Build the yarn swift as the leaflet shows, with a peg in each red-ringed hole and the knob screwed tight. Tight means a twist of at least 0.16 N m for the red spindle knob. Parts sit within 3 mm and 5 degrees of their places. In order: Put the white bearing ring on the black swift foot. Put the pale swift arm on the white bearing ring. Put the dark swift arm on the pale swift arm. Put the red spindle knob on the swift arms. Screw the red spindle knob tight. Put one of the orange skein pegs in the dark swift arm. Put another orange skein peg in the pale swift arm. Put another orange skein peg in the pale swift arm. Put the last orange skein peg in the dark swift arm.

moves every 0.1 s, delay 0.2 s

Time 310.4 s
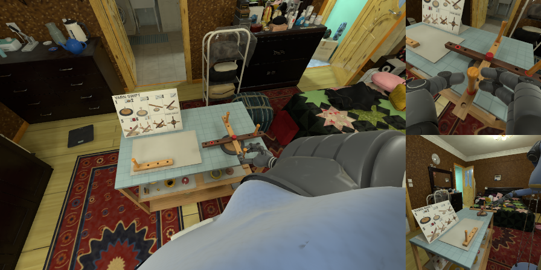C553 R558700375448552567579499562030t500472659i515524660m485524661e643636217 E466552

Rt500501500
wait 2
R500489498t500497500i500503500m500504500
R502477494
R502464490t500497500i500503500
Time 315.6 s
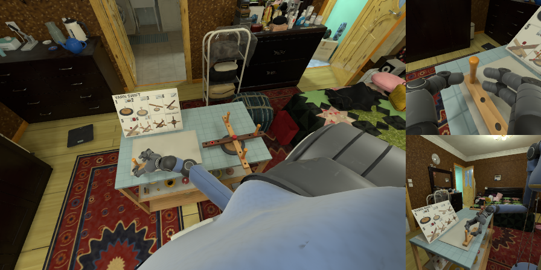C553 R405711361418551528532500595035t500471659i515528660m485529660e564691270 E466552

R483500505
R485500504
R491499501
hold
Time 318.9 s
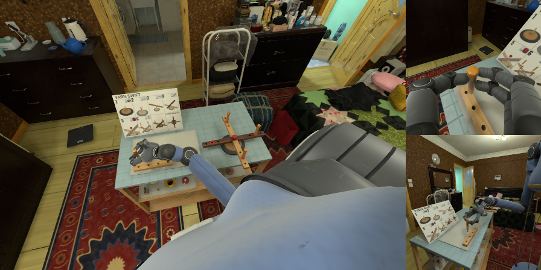C553 R412688368419550530535500594011t500481658i515516660m485514660e567690278 E466552

R563495520500503500500
R562498519500503500500
R564499520500504499500
R563499519500504499500
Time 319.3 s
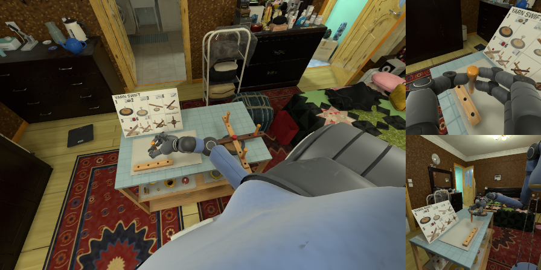C553 R437685376421550534539500592011t500481658i515516660m485514660e587685280 E466552

R564499520500504500500t500511495i500489494m500488493
R564499520500504500500
R562499519500504500500
R562499519500504499500
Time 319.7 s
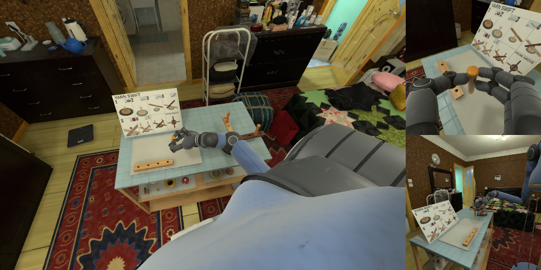C553 R464685385423551538544500590011t500481658i515516660m485514660e607677279 E466552

R561500519501504499500
R562501519501504500500
R560503518500503500500
R554505517500503500500
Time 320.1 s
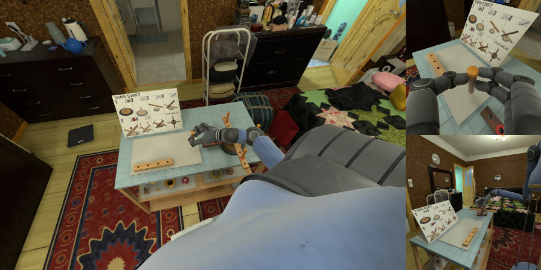C553 R490685394425551542549499587011t500481658i515516660m485514660e624667275 E466552

R542507513
R525511507
R509513502
R500510500
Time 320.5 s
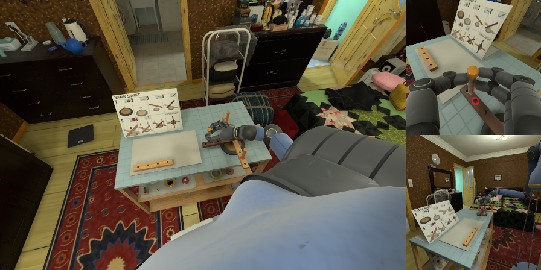C553 R510688401426551544552500586011t500481658i515516660m485514660e632661272 E466552

R499505499
hold
R500500499
Rt500510496i500488493m500488492
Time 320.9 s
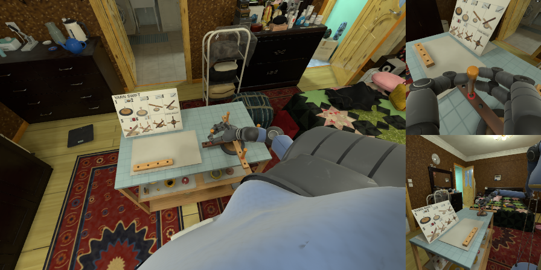C553 R511692401427551545552500586011t500481658i515516660m485514660e631662270 E466552

hold
hold
hold
hold
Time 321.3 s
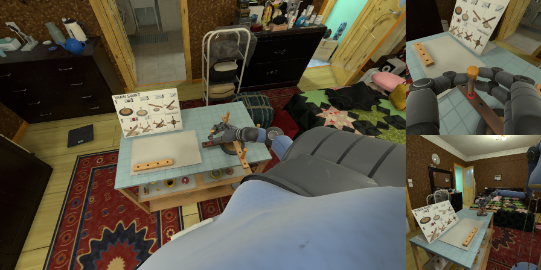C553 R511692401427551545552500586011t500480658i515515660m485514660e631662270 E466552

R500500499
R502501499
R503502499
R502502499
R500502499
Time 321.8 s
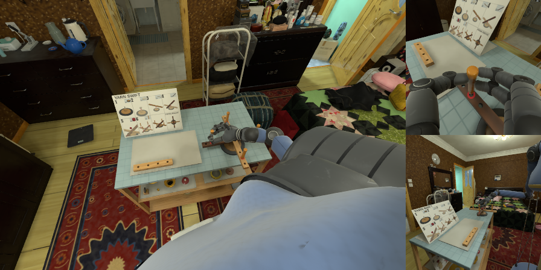C553 R512693401427551545552500586011t500480658i515515660m485514660e631662270 E466552

R499501499
R499501499
hold
R500500499
